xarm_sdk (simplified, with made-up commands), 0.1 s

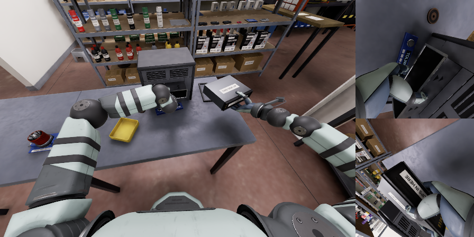R 567 -301 182, 85 44 29, 24 16 -96, 47, tips 13 25 103, 25 85 105, 4 85 105, -11 85 103. L 651 25 133, 100 -3 4, -4 2 100, 48, tips 13 -12 104, 17 -72 105, 3 -73 105, -10 -74 102. Base. Camera 132 -6 568, 61 -2 -79, -4 -100 0
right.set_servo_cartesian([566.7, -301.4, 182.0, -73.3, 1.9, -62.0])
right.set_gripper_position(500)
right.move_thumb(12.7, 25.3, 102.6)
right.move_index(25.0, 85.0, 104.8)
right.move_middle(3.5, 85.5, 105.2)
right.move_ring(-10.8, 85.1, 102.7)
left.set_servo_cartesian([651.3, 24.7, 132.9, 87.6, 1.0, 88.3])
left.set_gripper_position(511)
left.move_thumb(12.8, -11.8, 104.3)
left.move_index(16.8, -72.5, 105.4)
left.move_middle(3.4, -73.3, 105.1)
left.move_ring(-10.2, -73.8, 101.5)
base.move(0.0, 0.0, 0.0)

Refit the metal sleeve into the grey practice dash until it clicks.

right.set_servo_cartesian([566.6, -300.5, 186.6, -71.9, 2.0, -62.0])
right.set_gripper_position(336)
right.move_thumb(16.6, 56.9, 85.8)
right.move_index(24.2, 67.0, 107.4)
right.move_middle(2.9, 67.4, 105.3)
right.move_ring(-10.9, 71.9, 104.3)
left.set_servo_cartesian([674.0, 27.8, 134.0, 87.4, 1.0, 88.2])
left.set_gripper_position(357)
left.move_thumb(14.4, -46.7, 93.3)
left.move_index(17.3, -48.4, 101.5)
left.move_middle(3.3, -61.1, 103.2)
left.move_ring(-9.7, -68.9, 101.2)
base.move(-0.1, 0.0, 0.0)
